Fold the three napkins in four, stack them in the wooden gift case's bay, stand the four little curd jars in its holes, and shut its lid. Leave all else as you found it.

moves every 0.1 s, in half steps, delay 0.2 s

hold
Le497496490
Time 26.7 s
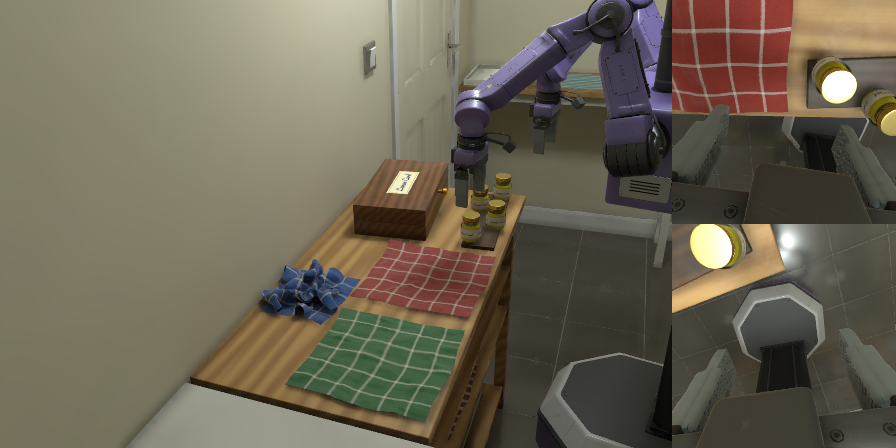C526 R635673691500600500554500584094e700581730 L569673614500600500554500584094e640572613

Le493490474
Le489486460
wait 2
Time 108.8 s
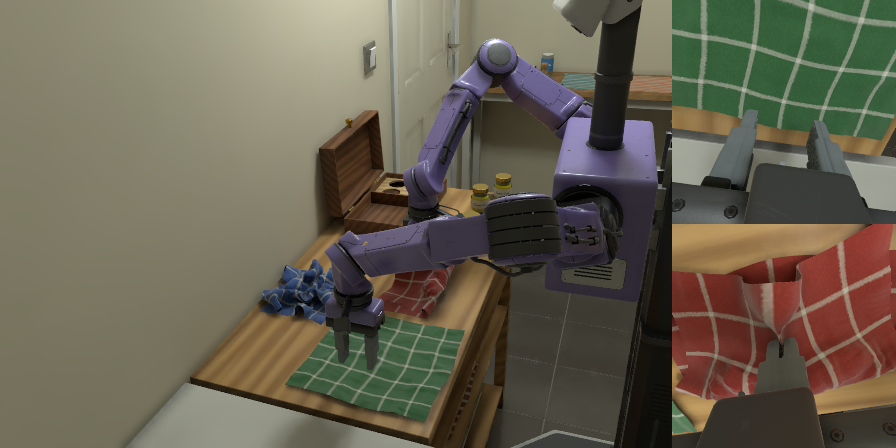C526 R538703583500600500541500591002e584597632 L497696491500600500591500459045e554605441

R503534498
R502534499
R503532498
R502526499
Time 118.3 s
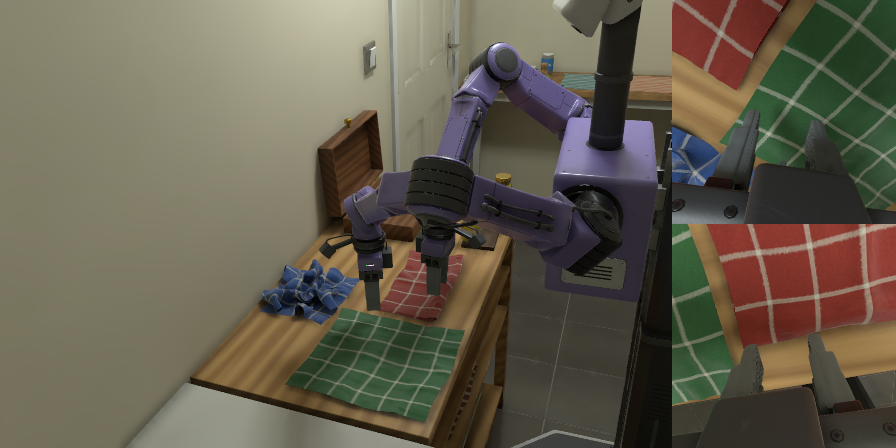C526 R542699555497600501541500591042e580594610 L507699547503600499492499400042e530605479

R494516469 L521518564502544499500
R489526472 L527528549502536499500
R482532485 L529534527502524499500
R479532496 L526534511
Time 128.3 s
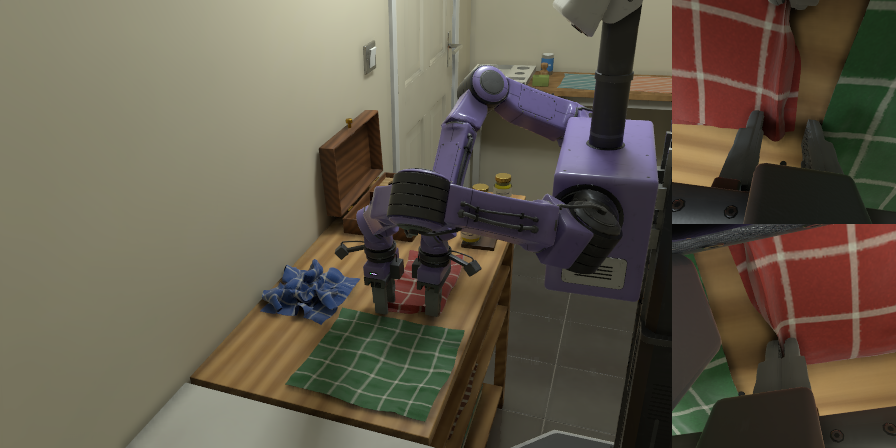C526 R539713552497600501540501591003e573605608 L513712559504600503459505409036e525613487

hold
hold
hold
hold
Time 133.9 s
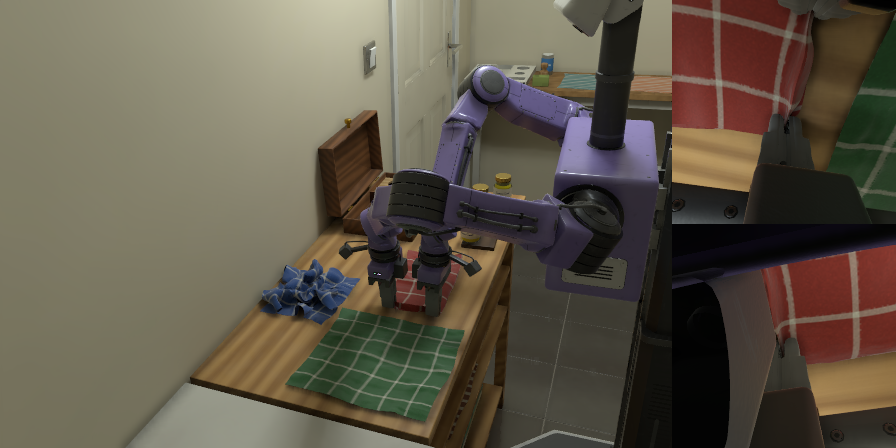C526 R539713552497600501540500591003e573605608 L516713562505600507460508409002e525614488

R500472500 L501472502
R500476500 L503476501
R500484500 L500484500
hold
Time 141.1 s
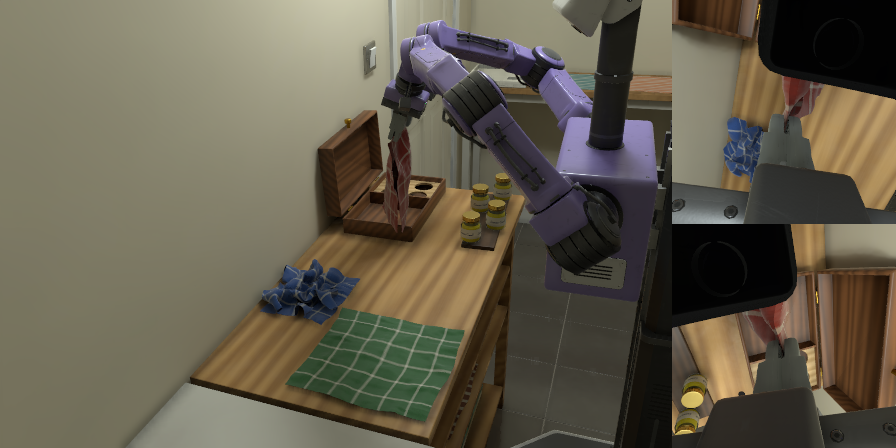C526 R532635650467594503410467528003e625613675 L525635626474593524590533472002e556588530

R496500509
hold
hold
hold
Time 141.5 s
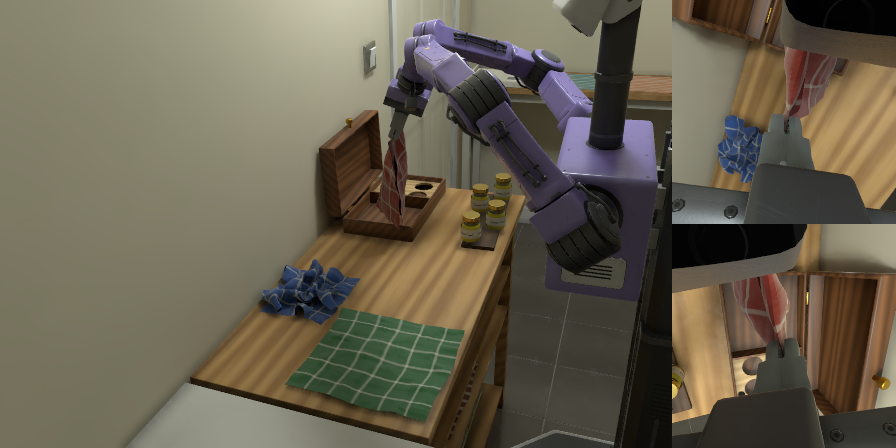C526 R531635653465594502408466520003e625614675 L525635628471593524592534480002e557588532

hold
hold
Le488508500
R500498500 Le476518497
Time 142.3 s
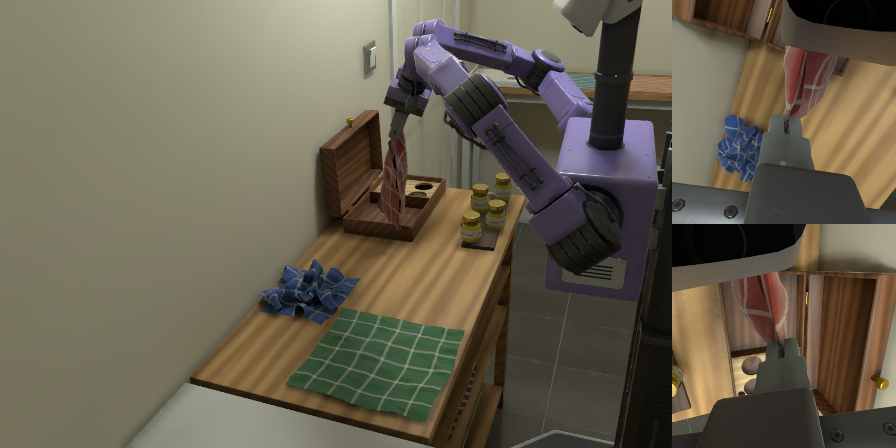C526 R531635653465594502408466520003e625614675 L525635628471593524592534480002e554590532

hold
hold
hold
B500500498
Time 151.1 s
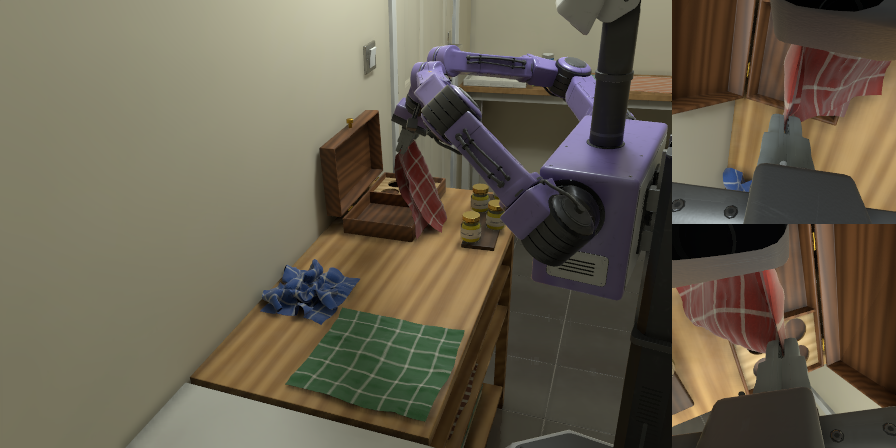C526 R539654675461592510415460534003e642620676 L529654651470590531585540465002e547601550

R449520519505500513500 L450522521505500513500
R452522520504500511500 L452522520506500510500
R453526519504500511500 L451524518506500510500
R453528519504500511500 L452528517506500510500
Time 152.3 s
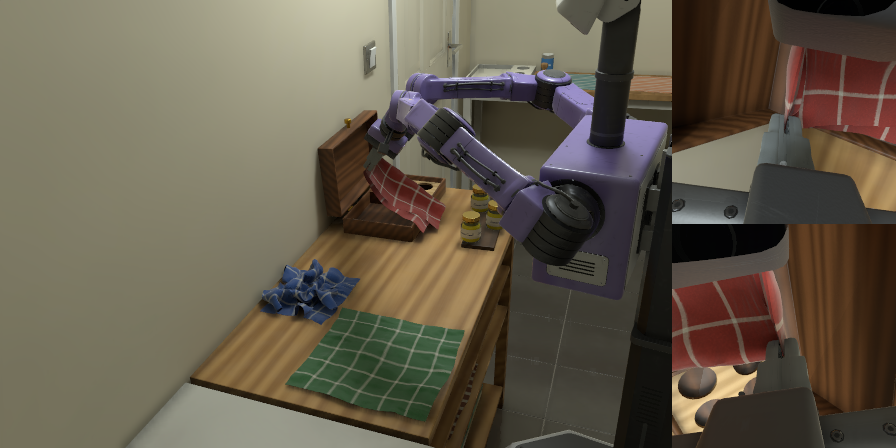C526 R518668683447583516423445531003e631628675 L508669659456582536577555468002e546614557

R481546506 L482546508
R483544507502500503500 L483544507502500503500
R488538507 L487538505
R491528505 L489528504
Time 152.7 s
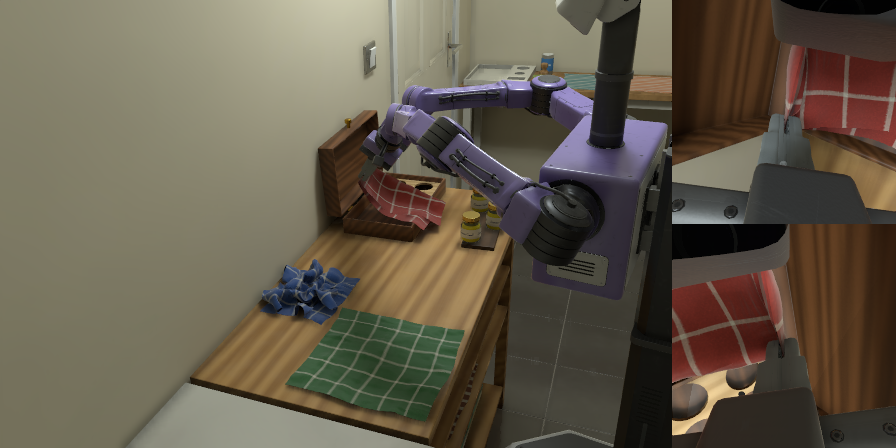C526 R515676685445582517424443531003e629631675 L505676661454581538576557469002e546619559

R494518501501500502500 L494518501501500502500
hold
hold
hold
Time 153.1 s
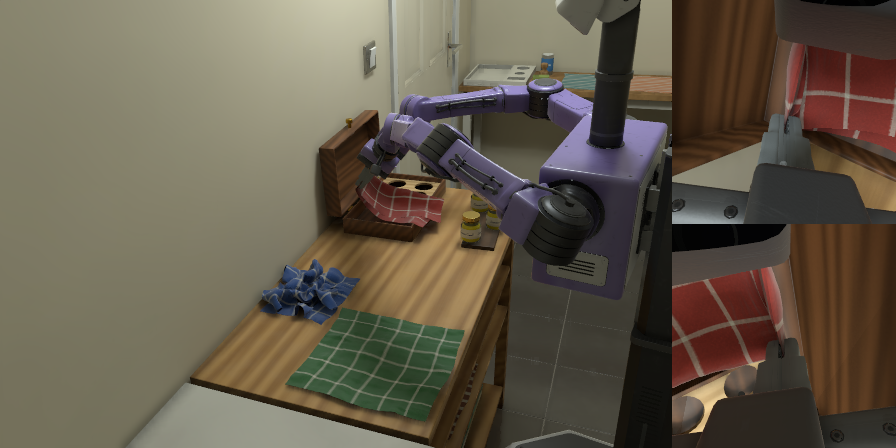C526 R513681686444581517425442530003e628632675 L503681661454580538575558469002e546621560

hold
hold
hold
hold
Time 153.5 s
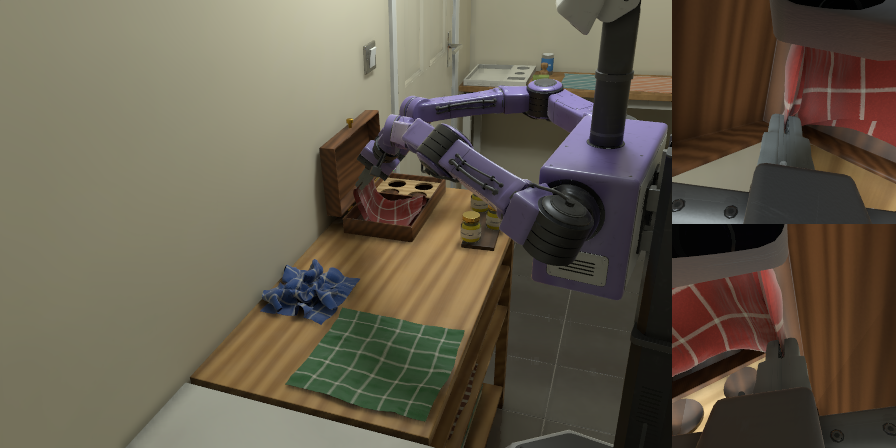C526 R513681685444581517425442530003e628632675 L503681661453580538575558469002e546621560

hold
R503490498 L503490498
R510482497499500498500 L510482497499500498500e494492494
R517468493498500497500e511492503 L517468493498500497500
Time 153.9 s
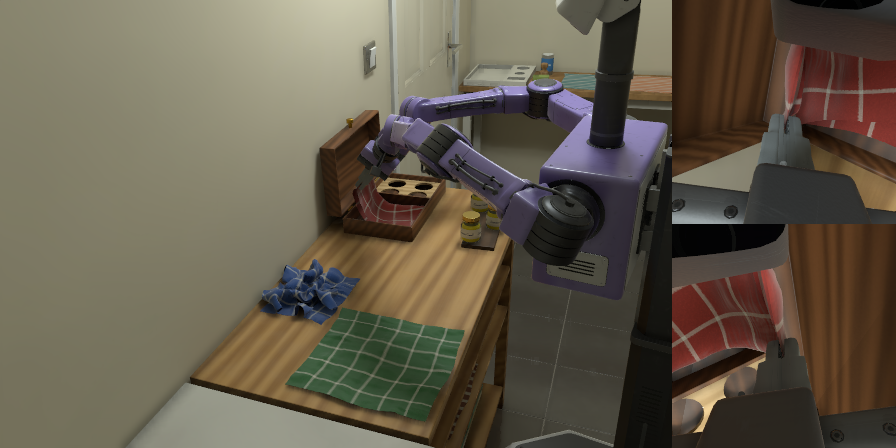C526 R513681685444581517425442530003e628632675 L503681661453580538575558469002e546621560

R522458490496500493500e513488502 L522458490496500493500
R528446489497500490500e513484502 L525446488497500490500
R533440489497500490500 L530438488497500490500
R534436488497500490500 L533436486497500490500
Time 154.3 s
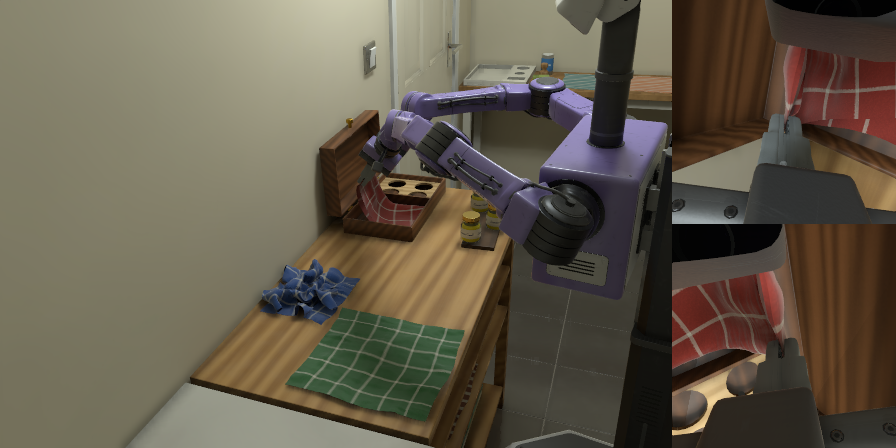C526 R516676684446582516424443531003e630630675 L506676660455581537576557469002e545618558

R536436487496500489500 L535434485494498490500
R536434487496500489500 L537434484494498490500
R538436486496500489500 L538436486494500490500
R540438485496500489500 L540436485496500489500
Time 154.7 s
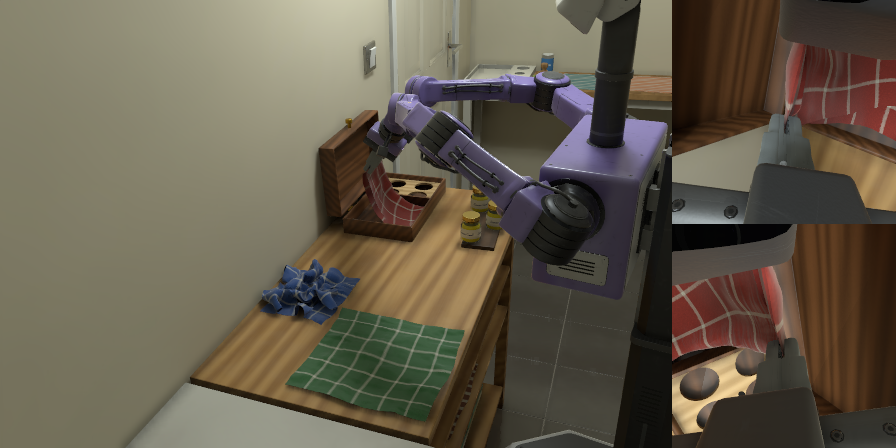C526 R520667683449585515421447532003e632627675 L510667659459584536579552468002e545613556

R541438484496500489500 L541438484496500489500
R543438483495500487500 L542438481495500487500
R544440480495500487500 L544440480495500487500
R546442479495500487500e514478497 L547442481495500487500
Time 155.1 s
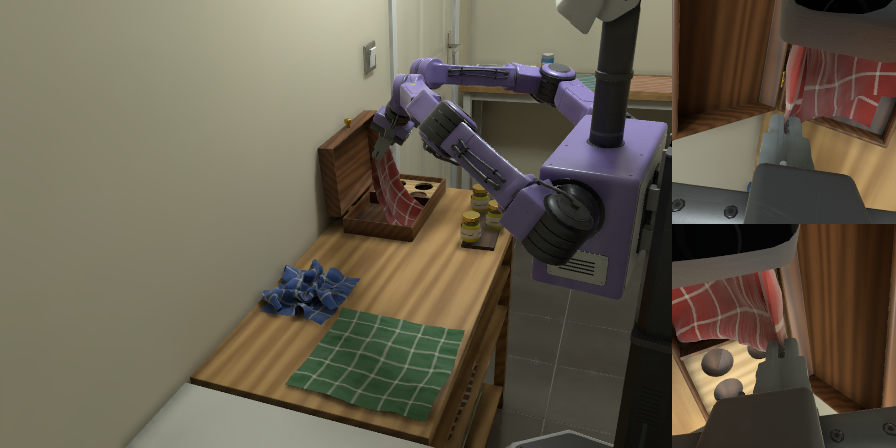C526 R527656680455589513418454533003e635621675 L517656656465587533582546467002e547606554

R547442481495500487500 L547442481496500489500
R548442480495500487500 L547444481494500490500
R547444478493502488500 L544448480494502490500e506482490
R548448471493508488500 L538452477494506490500
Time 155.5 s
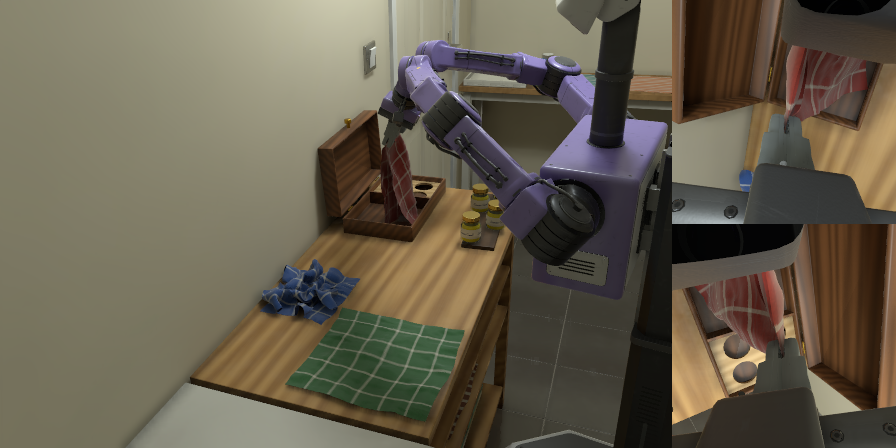C526 R533648677461591511415460534003e636618674 L523648653470590531585540466002e548602553

R544452464493512488500 L531458474492512490500
R540460453494520490500 L524464469491520491500
R536468446494528490500 L518468463491526491500
R531478440493534492500 L512474459490532494500
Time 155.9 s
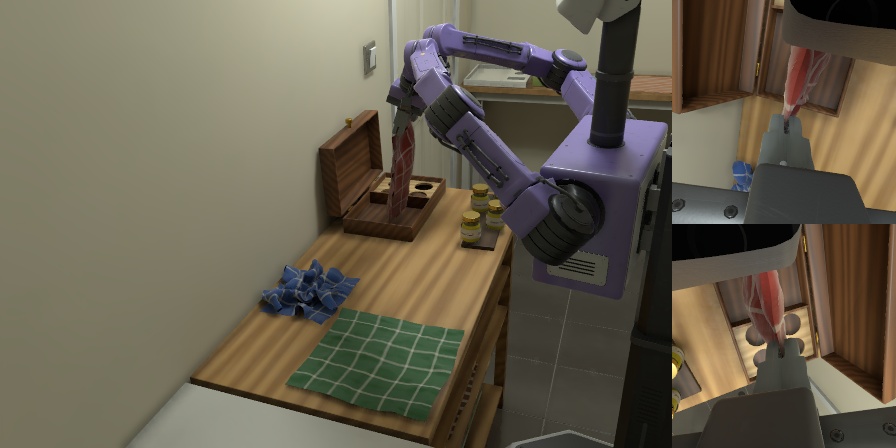C526 R541640673467594508414466538003e639613673 L530640650476593529586534462002e549599551

R525484438493536492500 L506480458490534494500
R520490437492538493500e498474488 L500486459489536497500
R518494437493538495500 L497490461489538497500
R518496437493538495500 L495494462489538497500
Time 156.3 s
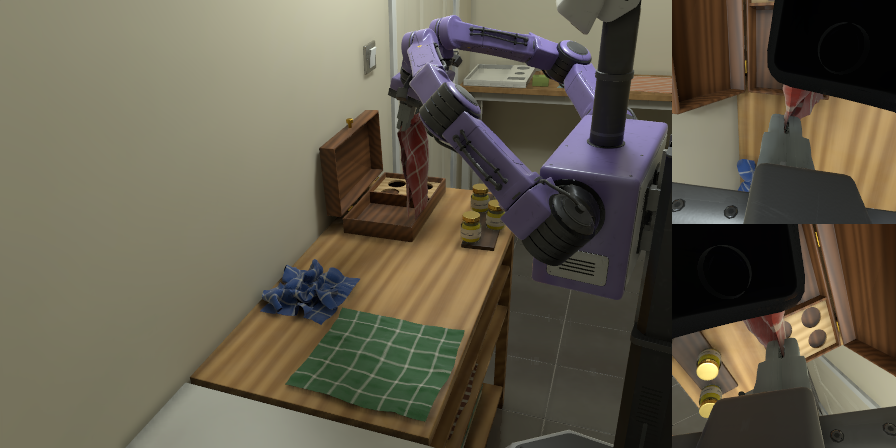C526 R546635665472596510420471553003e640608671 L532636644483595527580529448002e546597546

R519496439494538494500 L495496462490538499500
R518496437494538494500 L496498463492538498500
R519496439493538495500 L497498465492538498500
R518498442493536495500 L497500470492538498500e476514486
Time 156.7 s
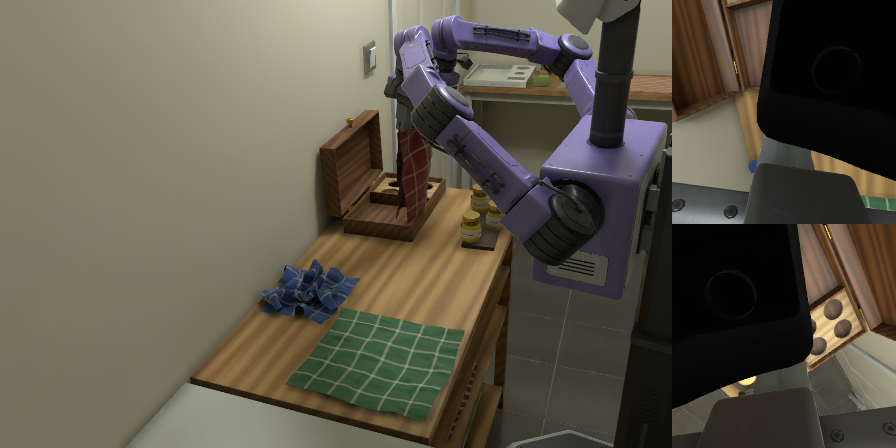C526 R549634655477597512432476569003e639603669 L531634638490596525568525431002e541597542

R517498447494536497500 L499502473490540499500
R516502450494536497500 L501504477491540500500
R515504453494538497500 L502506478491540500500
R515506453494538497500e494476481 L504506482493538499500
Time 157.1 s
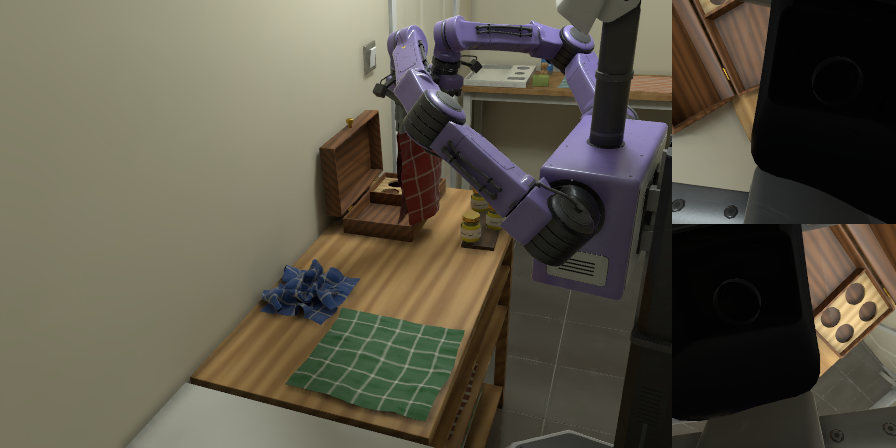C526 R552634645483598513449480584003e639596665 L531634632496598521550520416002e537599539

R513508454494538497500e495478482 L505508484493538499500
R512510457494538497500e495480482 L505508488493536499500
R513512461495540498500e497478481 L506510490494536501500
R514514463493540499500 L508512493494536501500
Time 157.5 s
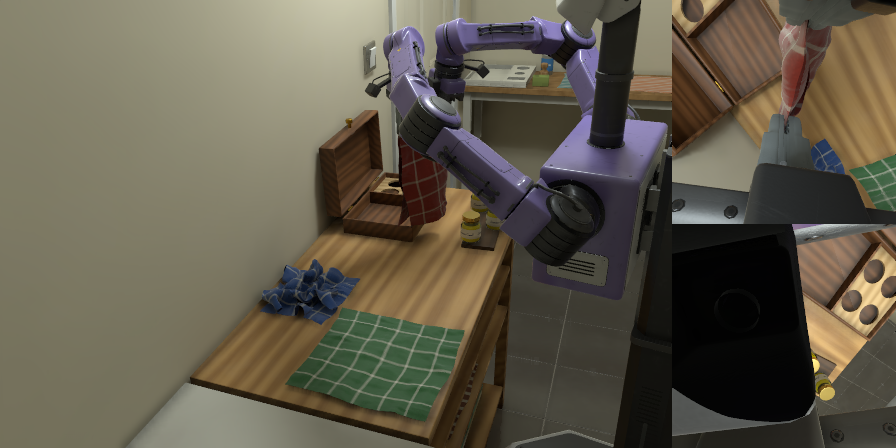C526 R554635637487598513467484593003e638593662 L531635630500598517531517406002e535600538

R514514463493540499500 L509512495494536501500
R514514463493540499500 L509512495494536501500
R513514465495538498500 L510512497496536500500
R509510475495528498500 L506510499496526500500
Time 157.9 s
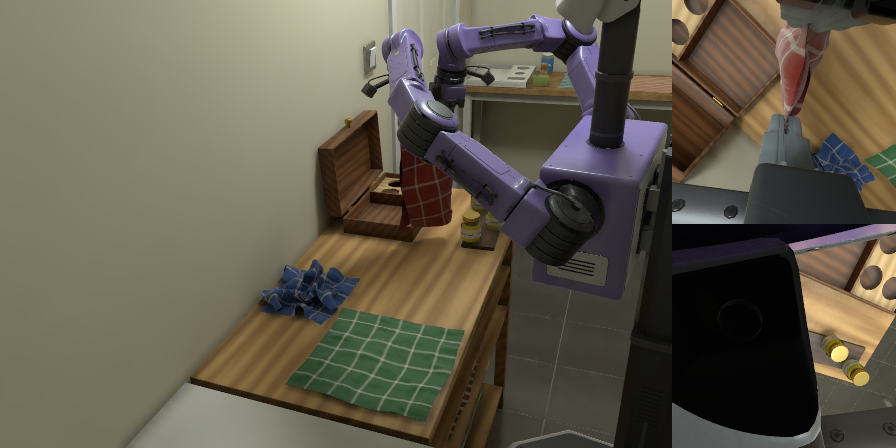C526 R556637632490599512486487598003e638590660 L532637629503599514514514402002e535602539

hold
hold
hold
hold
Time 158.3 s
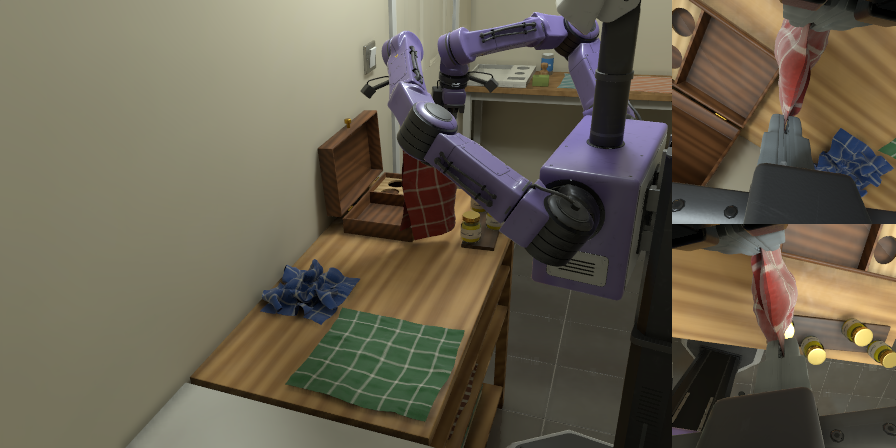C526 R557639628493599510503490599003e637587657 L533639628504599511498511401002e535603541

R499500498
hold
R501502497500502500500 L502500499500502500500
R503504489500512500500 L504506500498512501500
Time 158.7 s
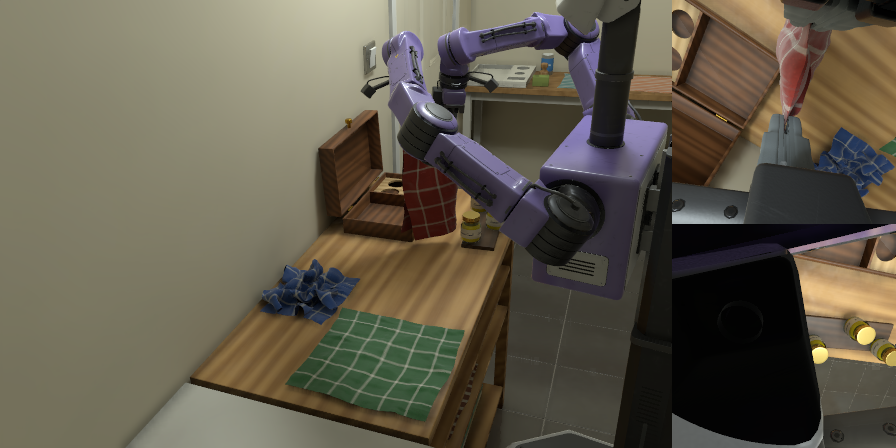C526 R557639628493599510503490599003e637587657 L533639628504599511498511401002e535603541

R507510480497524499500 L508510498497524499500
R510514469496532500500e495488487 L510514497496532500500
R512516464495536498500e495488487 L509516495496538500500
R512518459495538498500 L509520495494538501500
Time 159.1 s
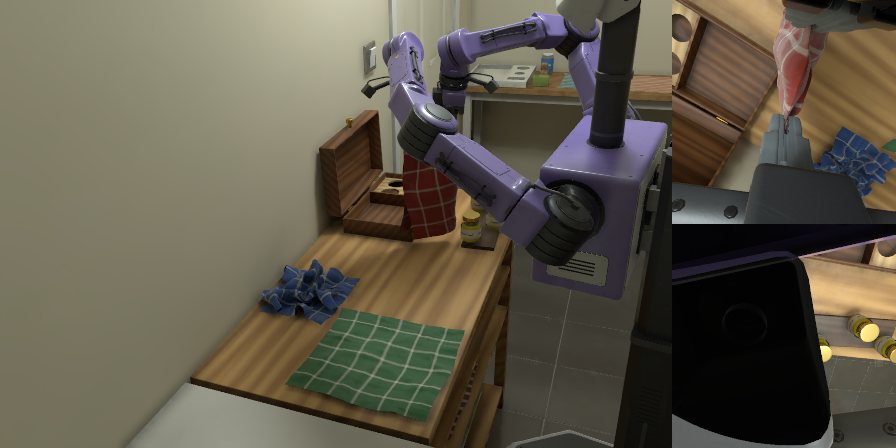C526 R558640626494599510510490599003e637586655 L534640628505599510491510401002e535604541

R512522459495538498500 L510524492494538501500e493522508
R507528455493536499500 L508530486494536501500e486524499
R504536450496530500500 L505536477496530500500e475526489
R495540446496520500500 L496540463497520499500
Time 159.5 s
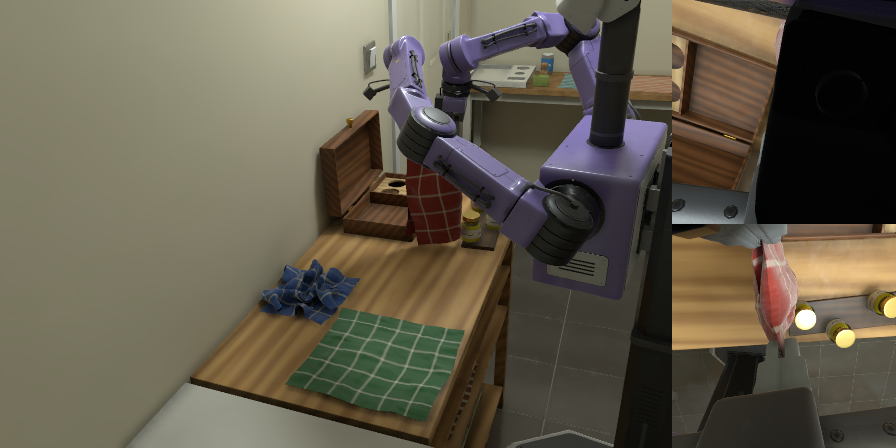C526 R559643620496600509530493595003e636583653 L535643627506600505471507405002e534607543

R489542442 L487542452
R480540440497504499500 L480538443500504500500
R477538437499502498500 L478536439501502502500
R474536437e443498467 L475536438
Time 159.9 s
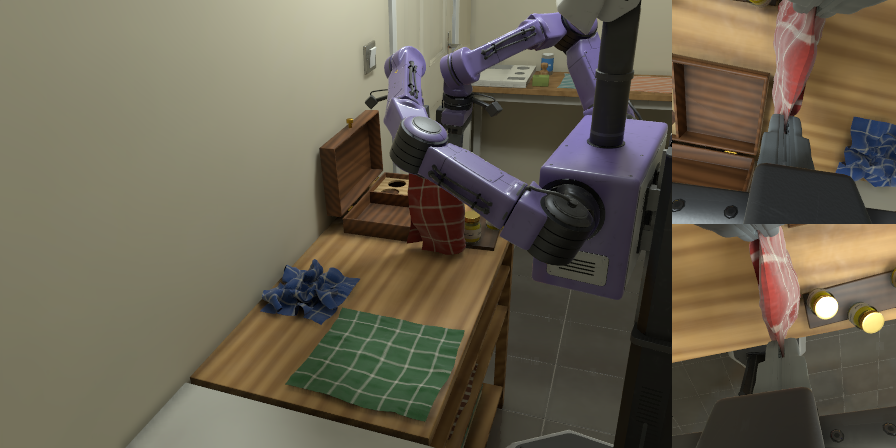C526 R559648612497600507540495591003e633582650 L535648623506600503461505408002e530610539

R474536437499500498500e443502467 L475536438
R475538438e446506468 L475538438
R475540443e448506467 L474542441
R476546445e448508467 L476546445
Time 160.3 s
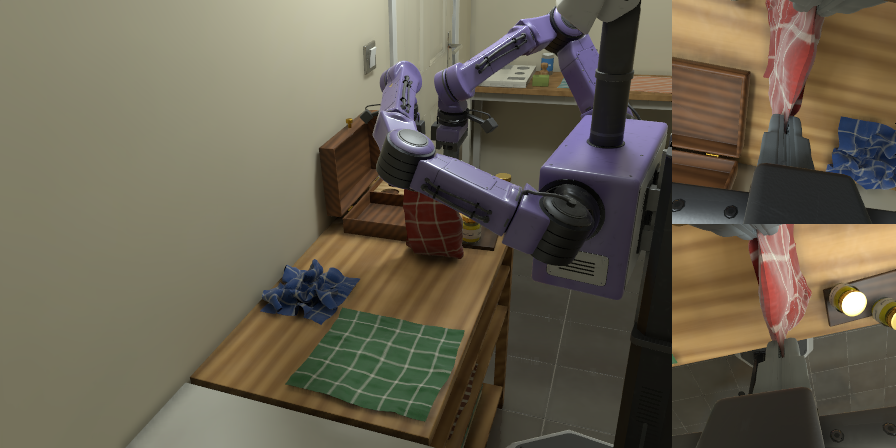C526 R555655601498600507541495591003e622582643 L531655612506600504460506409002e522613526

R478550448e449510469 L478548448
R479554450 L480554452498500501500
R481556453 L481556453
R480556456 L482558455e482538455
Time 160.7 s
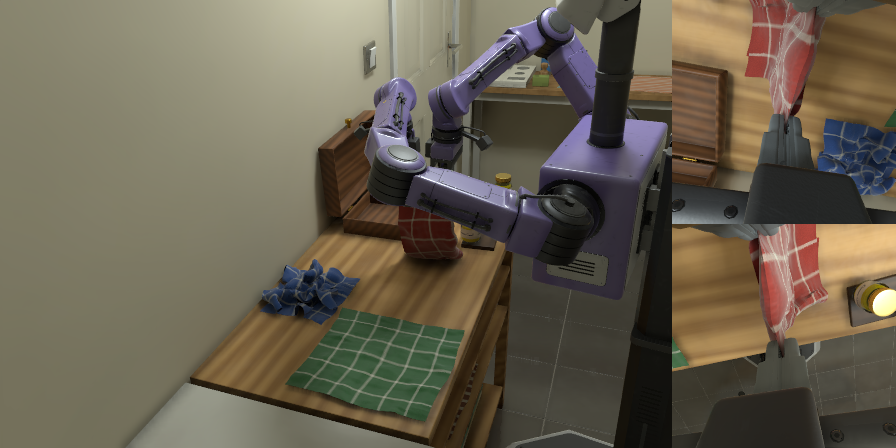C526 R551662593499600507540494591003e614583638 L527662604506600504460506409002e517617517

R480558456 L482558455500500500500
R480558456 L482558455
R480558456 L480558456
R480558456e454526466 L480558456
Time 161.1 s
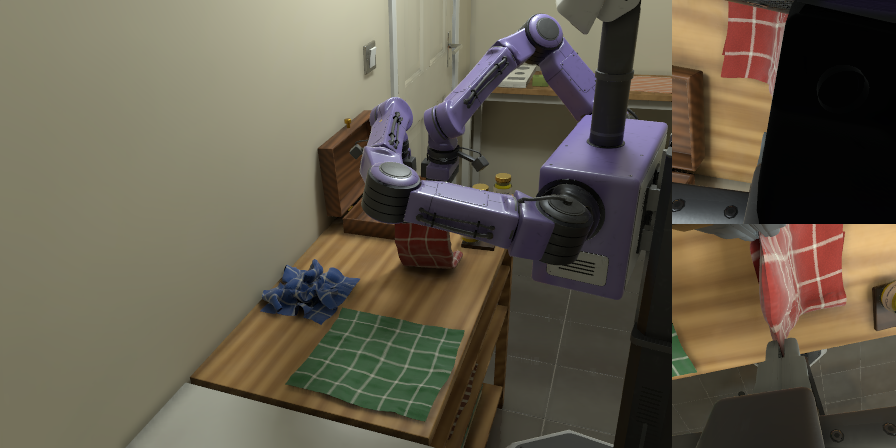C526 R548670587498600507541495591003e608585634 L524670597505600503460505409002e515622512

R482558455e454530466 L482558455
R482558455 L482558455
R482558455 L482558455
R480558456 L480558456
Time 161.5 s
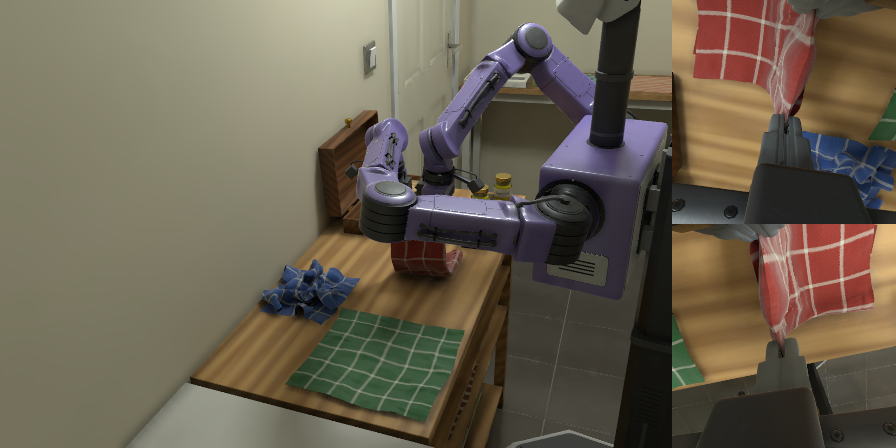C526 R544680579499600507541495591003e599590627 L521680590505600504460505409002e513628503

R480558456 L482558455e499536457
R480558456 L480558456e500538459
R482558455 L482560455
R482558455e464540460 L480558456
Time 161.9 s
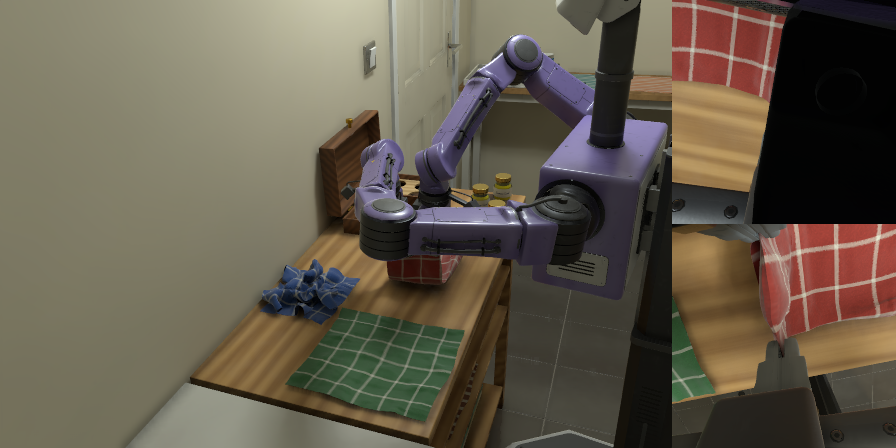C526 R542688573499600507540495591003e594594622 L518688583505600504460505409002e513632498

R482558455e465546462 L482560455
R480558456498500501500e466556471 L483558457
R481558458e465562478 L481558458498500501500
R482554460e467566486 L482556460
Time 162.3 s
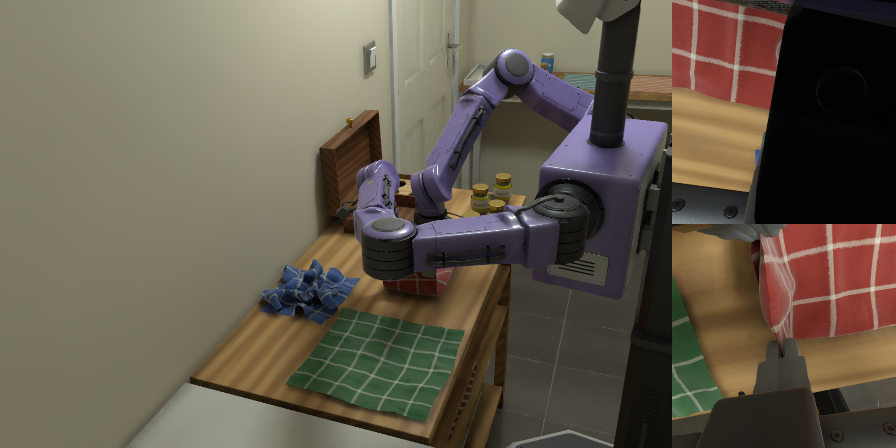C526 R538699565499600507540495591003e587602614 L515699576505600504460505409002e514639489

R484550463497500502500e470566491 L484550463497500502500
R487542468e477558495 L487542468
R489532476e483546498 L489532476
R494520485e490530499 L494520485
